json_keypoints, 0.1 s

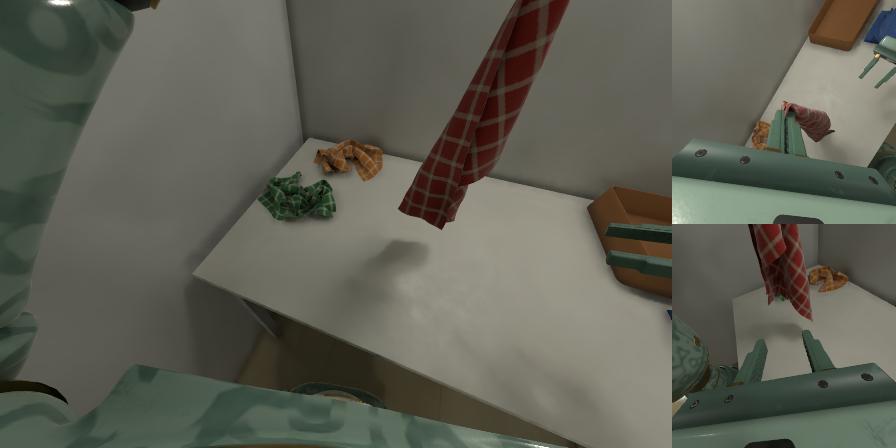R 380 -361 283, 42 80 -42, 89 -46 -1, 50. L 498 -129 610, 51 -47 -72, -85 -13 -51, 2. Base. Head 9 52. Camera 147 11 550, 61 9 -78, 15 -99 0
{"right": {"points": [330.0, -457.0, 334.0, 349.1, -344.4, 283.3, 410.9, -376.6, 282.9]}, "left": {"points": [437.2, -72.7, 695.9, 488.8, -130.9, 603.9, 507.6, -128.1, 615.3]}, "base": [0.0, 0.0, 0.000], "head": [0.151, 0.900]}

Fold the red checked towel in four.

{"right": {"points": [330.0, -457.0, 334.1, 349.1, -344.4, 283.3, 410.9, -376.7, 282.9]}, "left": {"points": [437.1, -72.6, 696.0, 489.7, -130.7, 604.6, 506.7, -128.2, 614.9]}, "base": [0.0, 0.1, 0.000]}
